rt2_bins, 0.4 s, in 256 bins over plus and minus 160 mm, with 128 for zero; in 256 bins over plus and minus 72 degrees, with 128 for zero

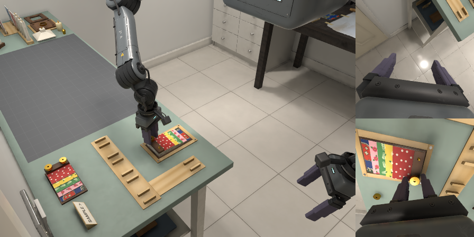R 326 -203 48, 0 -1 -100, 93 36 0, 34. L 199 347 173, 36 -32 -88, -69 -73 -1, 94. Base. Camera 730 524 830, -45 -62 -64, -80 60 -2

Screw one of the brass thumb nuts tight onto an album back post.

0 128 128 128 128 128 128 218 128 128 128 128 128 128 0 128 128 128
